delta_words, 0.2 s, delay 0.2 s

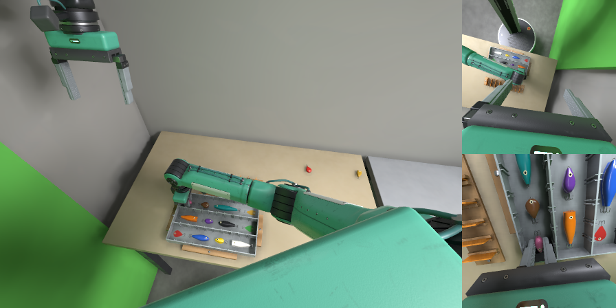R -175 787 395, 0 100 -1, -14 0 -99, 17. L -280 269 384, -5 96 -28, -100 -2 9, 110. Base. Head -19 50. Camera 1648, 0 77 63, 100 0 0

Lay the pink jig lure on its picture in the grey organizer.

R down 4 tipaway 0 open 6 L right 0 tipaway 0 B500500500
